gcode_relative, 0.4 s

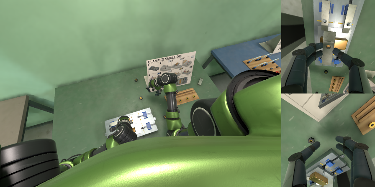R 416 -203 129, 0 0 -100, -56 -83 0, 40, tips 0 -30 146, 12 27 146, -12 28 147. L 196 46 173, -1 0 -100, 100 5 -1, 21, tips 0 19 144, 12 -19 146, -12 -19 146. Base. Camera 92 -12 856, 42 -11 -90, -25 -97 0

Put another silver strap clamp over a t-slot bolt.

T1 G91 G1 X-0.4 Y-1.7 Z-0.2 A0.0 B0.0 C0.0 S40.7
T2 G91 G1 X-0.4 Y-1.8 Z0.2 A0.0 B0.0 C0.0 S6.7
M100 (base) -10.4 -90.9 0.2
